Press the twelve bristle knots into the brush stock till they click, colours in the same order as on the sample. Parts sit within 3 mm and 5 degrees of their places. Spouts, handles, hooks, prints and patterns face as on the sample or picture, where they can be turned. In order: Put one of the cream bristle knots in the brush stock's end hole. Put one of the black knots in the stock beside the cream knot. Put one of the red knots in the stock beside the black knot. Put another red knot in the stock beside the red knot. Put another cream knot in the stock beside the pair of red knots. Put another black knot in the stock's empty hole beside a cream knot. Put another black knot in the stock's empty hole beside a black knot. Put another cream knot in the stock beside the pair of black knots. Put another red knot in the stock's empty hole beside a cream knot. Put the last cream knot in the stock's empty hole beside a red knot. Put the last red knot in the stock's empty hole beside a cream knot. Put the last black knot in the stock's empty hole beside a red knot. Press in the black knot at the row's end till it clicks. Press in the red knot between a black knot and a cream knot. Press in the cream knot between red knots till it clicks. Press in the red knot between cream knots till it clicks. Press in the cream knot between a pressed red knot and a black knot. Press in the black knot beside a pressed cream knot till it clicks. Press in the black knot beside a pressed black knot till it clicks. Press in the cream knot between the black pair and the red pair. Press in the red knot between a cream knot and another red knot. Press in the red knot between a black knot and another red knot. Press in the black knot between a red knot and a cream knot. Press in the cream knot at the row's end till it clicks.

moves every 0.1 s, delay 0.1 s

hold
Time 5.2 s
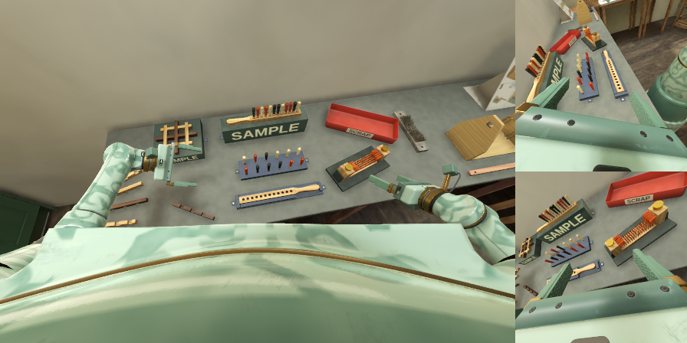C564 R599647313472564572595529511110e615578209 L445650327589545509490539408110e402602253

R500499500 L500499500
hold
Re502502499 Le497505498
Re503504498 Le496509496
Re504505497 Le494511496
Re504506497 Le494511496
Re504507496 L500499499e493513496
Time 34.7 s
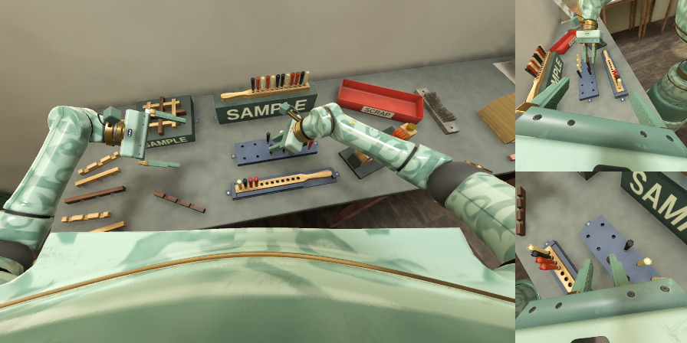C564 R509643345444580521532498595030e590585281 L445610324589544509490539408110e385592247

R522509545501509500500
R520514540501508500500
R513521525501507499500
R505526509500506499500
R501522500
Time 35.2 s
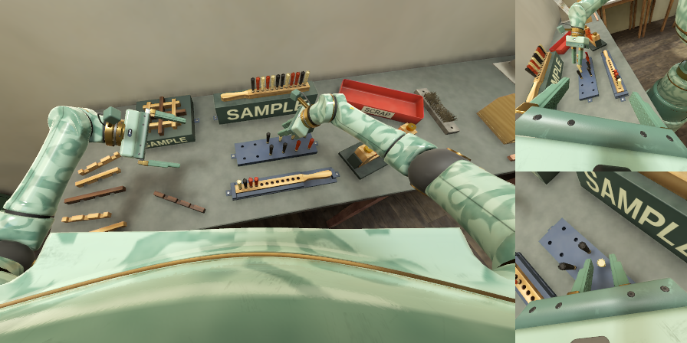C564 R518650363447580529545498589030e582584287 L445610324589544509490539408110e385592247

R500514499501502500500
hold
hold
hold
R500500499
R500500499500500500482
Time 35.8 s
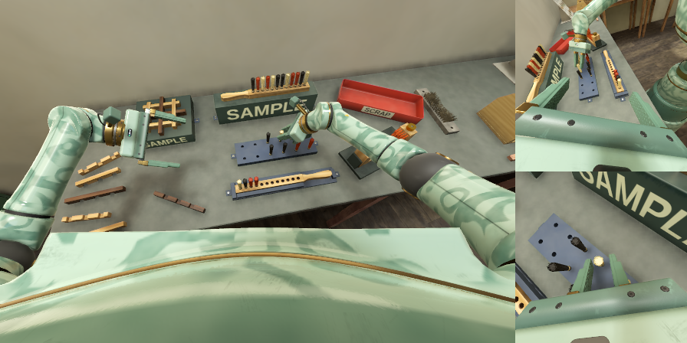C564 R518655363448580531547497588030e579586286 L445610324589544509490539408110e385592247

hold
hold
hold
R500498500
R500492500500498500500
R500485499500496500500
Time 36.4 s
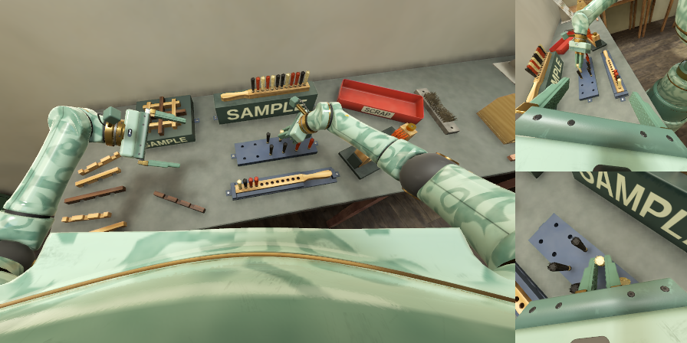C564 R518655363448580530547497588014e579587286 L445610324589544509490539408110e385592247

R499475498500494500500
R498467495500493500500
R494463485500492500500e519490499
R489465473500492500500
R485475462499491500500
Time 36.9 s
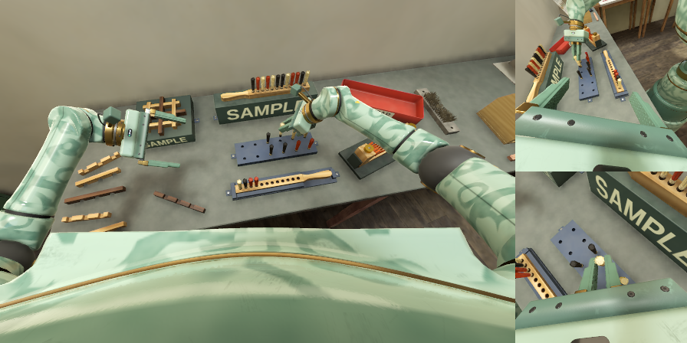C564 R517640359445580524536496593014e586582287 L445610324589544509490539408110e385592247

R482486455499491500500
R481497452500491500500
R480503452500491500500
R480508452499491500500
R481511454499492501500
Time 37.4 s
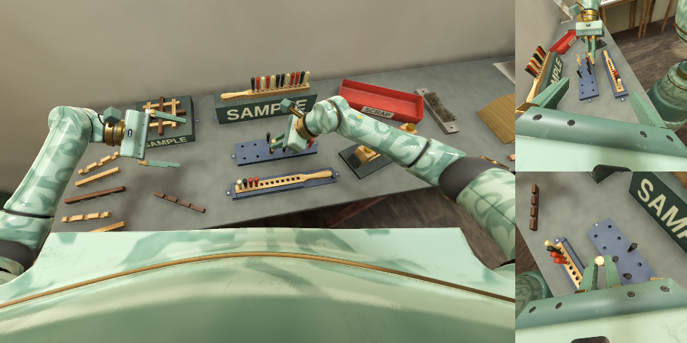C564 R507636336443580516521496598014e594582282 L445610324589544509490539408110e385592247

R482515456499492501500
R484517461500492500500
R488519471500492500500
R493518482500494500500
R497514492
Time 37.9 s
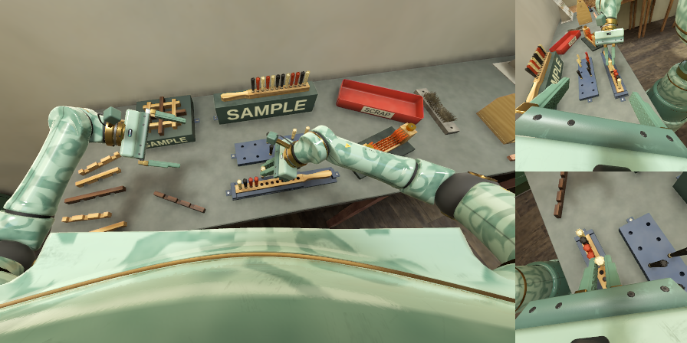C564 R499644317441580507508497600014e594587276 L445610324589544509490539408110e386592247

R499509497500499500500
hold
hold
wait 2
R501502497
R501504495
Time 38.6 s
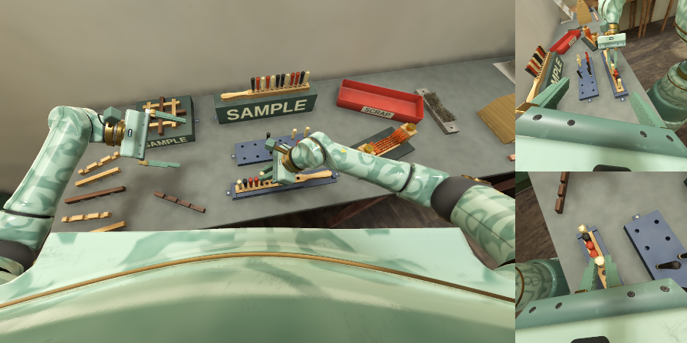C564 R499648315440580506506497600014e592589275 L445610324589544509490539408110e385592247

R501507495
R500508498
R500510500
R500510500
R500506499
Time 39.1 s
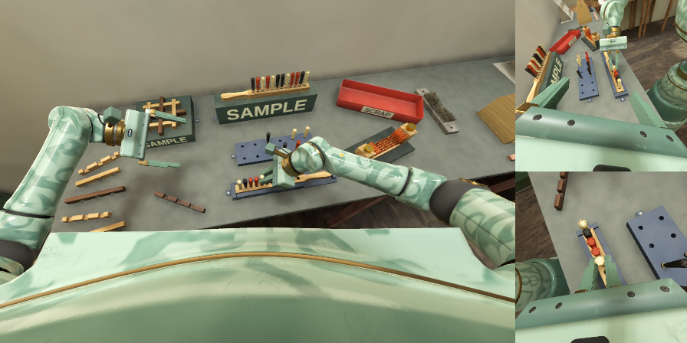C564 R499651314440580506506497600014e592590274 L445610324589544509490539408110e386592247

hold
hold
R500501500500500500516
hold
hold
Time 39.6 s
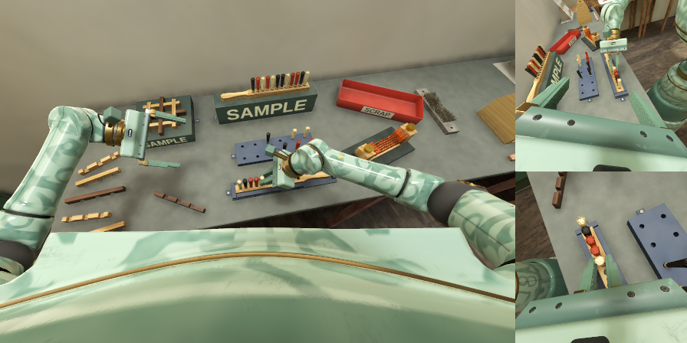C564 R499653314440580506506497600030e591591273 L445610324589544509490539408110e386592247

hold
R500496500
R500489500500501500500
R501480502500505500500
R502472506500510499500
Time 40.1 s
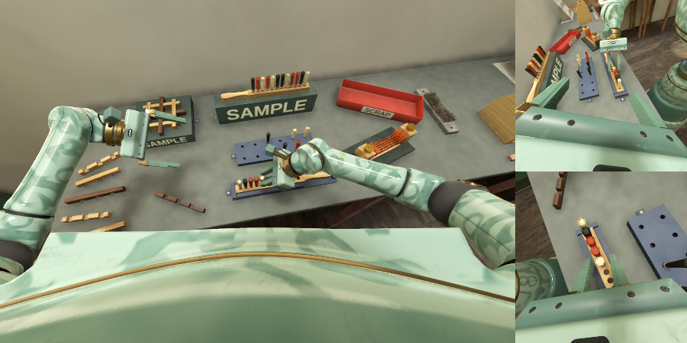C564 R499651314440580507507497600030e592590274 L445610324589544509490539408110e386592247

R505474518500513499500
R510484535500514500500
R513496547499514500500
R514502551499515500500
R514508549500515499500
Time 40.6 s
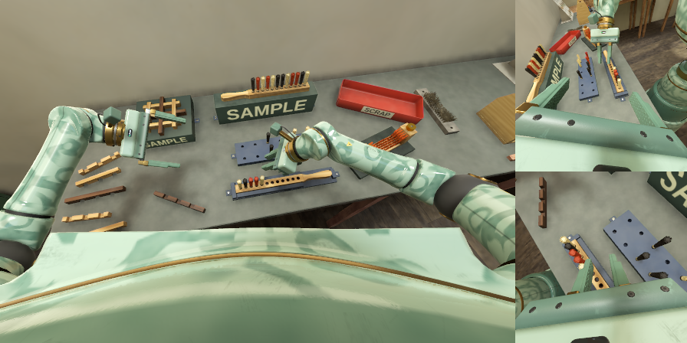C564 R502642327444581519528497596030e593588276 L445610324589544509490539408110e385592247

R513514546501514499500
R510520536501513499500
R506526518501511499500
R502525504500508500500
R500518499500504500500
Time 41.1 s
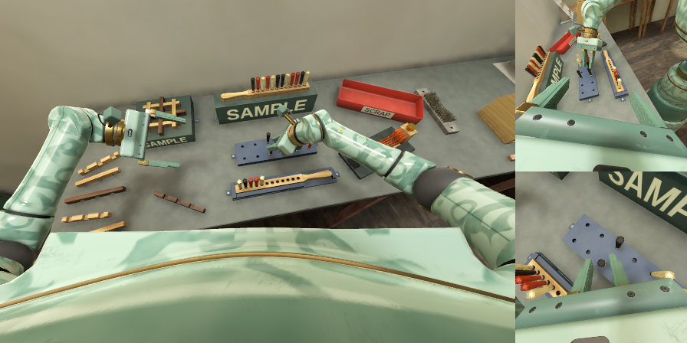C564 R508650347451581531550497587030e585590279 L445610324589544509490539408110e386592247

R500509499
R500503499
hold
hold
hold
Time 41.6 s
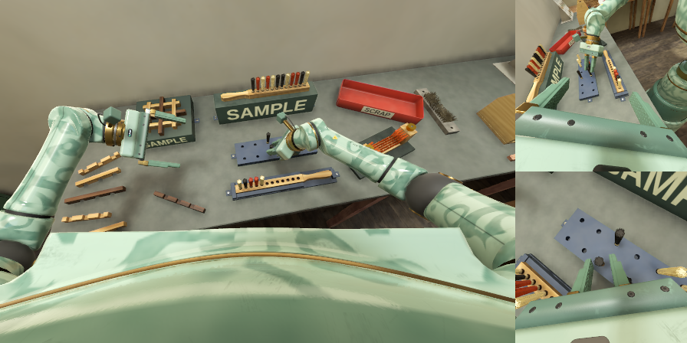C564 R508655347452581533553497585030e583592278 L445610324589544509490539408110e385592247

R500500500
R500500500500500500482
hold
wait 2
R500499500
R500494500500497500500
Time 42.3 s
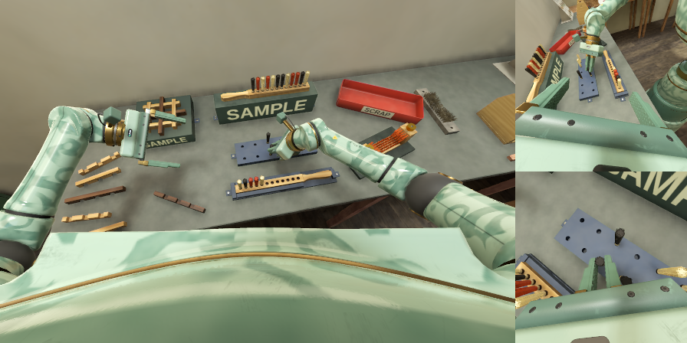C564 R508655347452581533553497585014e583592278 L445610324589544509490539408110e386592247

R500487499500494500500
R500479495500491500500e509492504
R498474489500488500500
R496477477500487500500
R494483465500486500500
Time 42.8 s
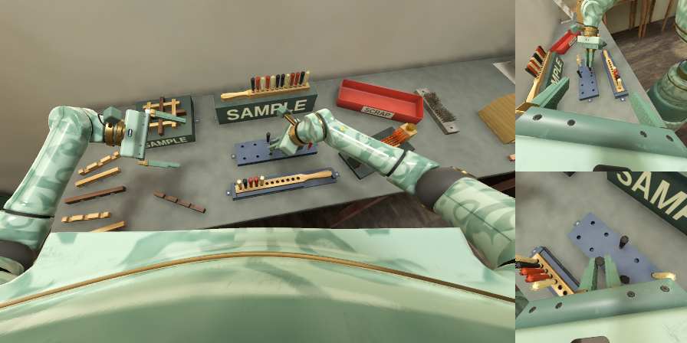C564 R508646344448581526540497592014e586589280 L445610324589544509490539408110e386592247

R494489457500486500500
R494493456500487500500
R493498457500487500500
R494503460499486500500
R495509471499488500500
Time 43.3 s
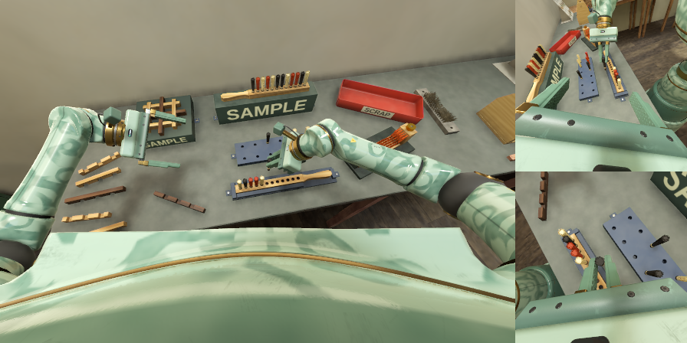C564 R504642323443581513517496598014e595587276 L445610324589544509490539408110e386592247

R498514483499491500500
R499512493500495501500
R500507498500498501500
R500503500
hold
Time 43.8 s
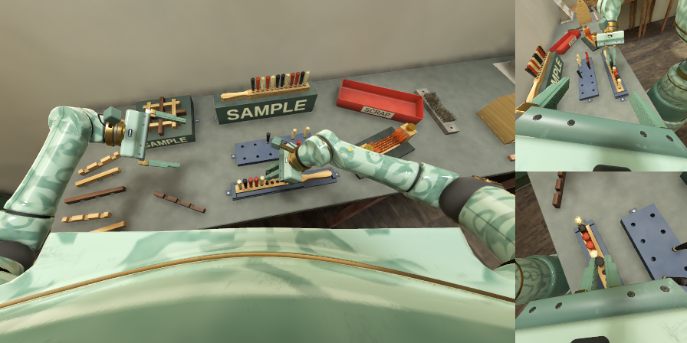C564 R503647316442581506506497600014e595588274 L445610324589544509490539408110e386592247

hold
hold
R500502497
R500504494
R500507495
R500508498
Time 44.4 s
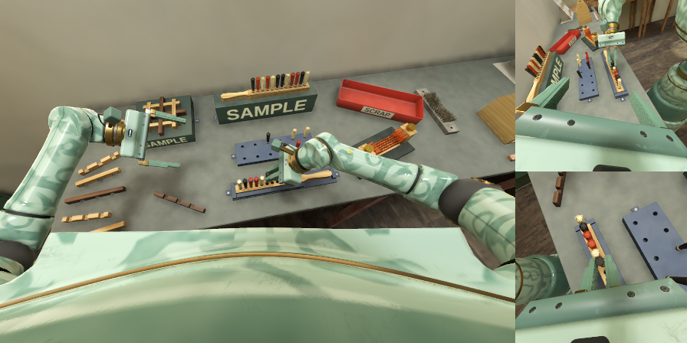C564 R503649315442581506506497600014e595588274 L445610324589544509490539408110e386592247

R500509500
R500509500
R500506500
hold
hold
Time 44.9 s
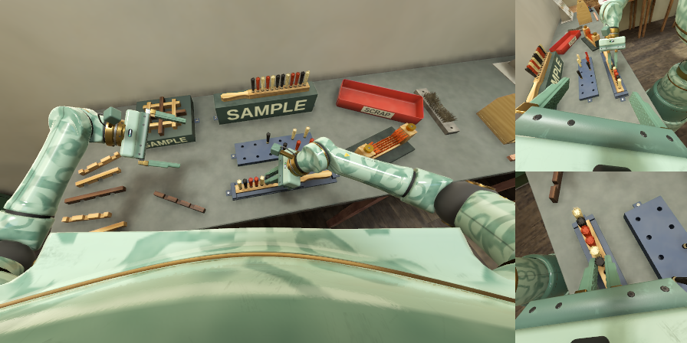C564 R503653315442581506506497600014e594590273 L445610324589544509490539408110e386592247

R500501500500500499516
hold
hold
hold
R500495499
R500488499500501500500
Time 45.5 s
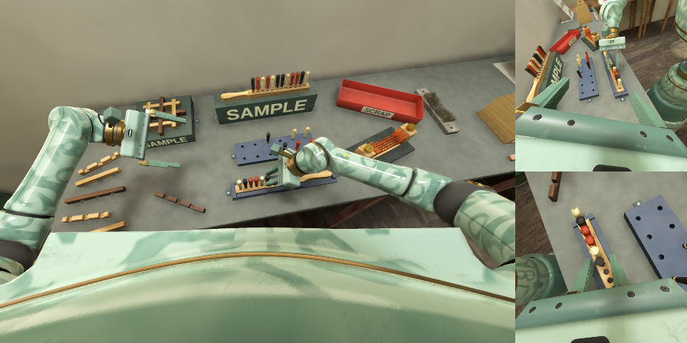C564 R503653315442582506506497600030e594590273 L445610324589544509490539408110e386592247

R500479502500505501500
R501471506500510501500
R501472518500513501500
R501482535500514500500
R501493548500514500500
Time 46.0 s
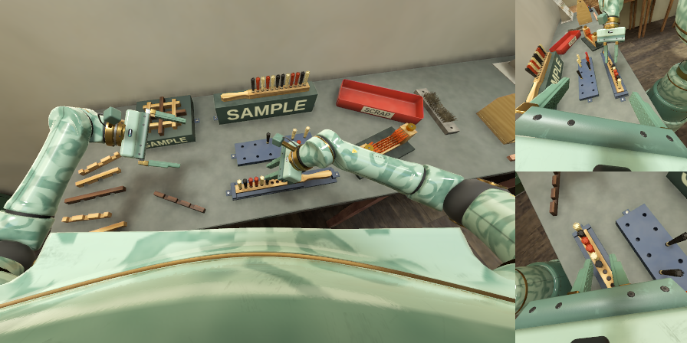C564 R504642318443581513518497598030e596588273 L445610324589544509490539408110e385592247

R503500552501514501500
R503503552501514501500
R503506551501515500500
R502510551501515500500
R502516549501515501500
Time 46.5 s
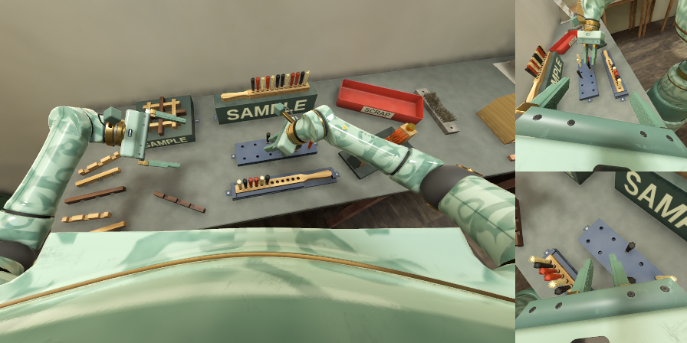C564 R505642345447581527543497590030e587588281 L445610324589544509490539408110e385592247

R502521539501513501500
R502526522501511500500
R502524508501508500500
R501517501
R500509499
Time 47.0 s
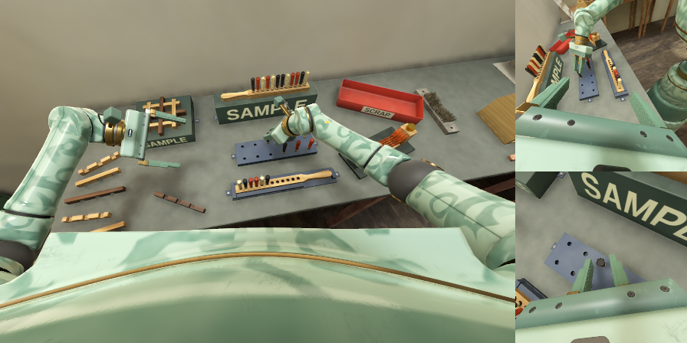C564 R506653361453580538561498579030e574590284 L445610324589544509490539408110e386592247

R500504499
hold
hold
hold
R501500500500500500482
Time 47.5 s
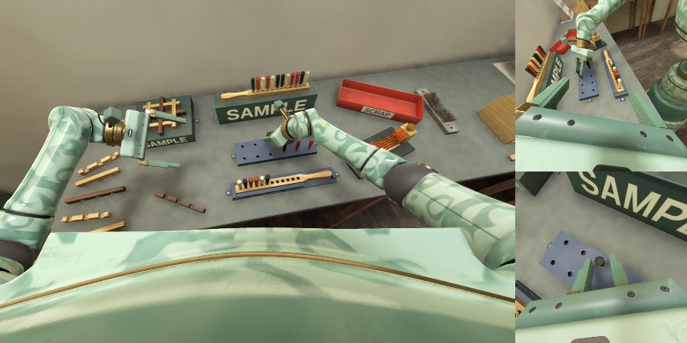C564 R505655361454580539561497579030e573591284 L445610324589544509490539408110e386592247

hold
hold
hold
R500496500500499500500
R500490500500496499500
R500483496500493500500
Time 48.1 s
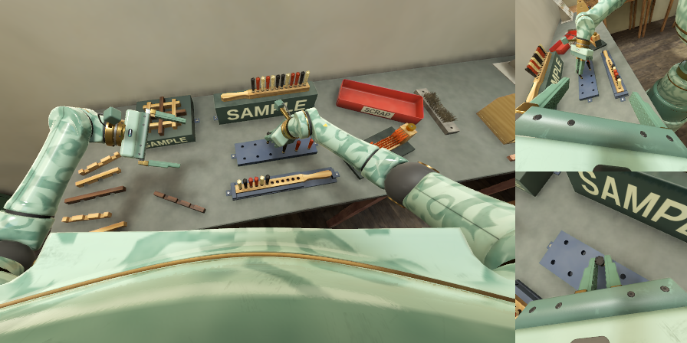C564 R506655361453580538561497580014e573591284 L445610324589544509490539408110e386592247

R500477491500489500500
R501476480500487500500
R502481467500486500500e526497491
R502487457499486500500e528501485
R502491453499486500500e527500485
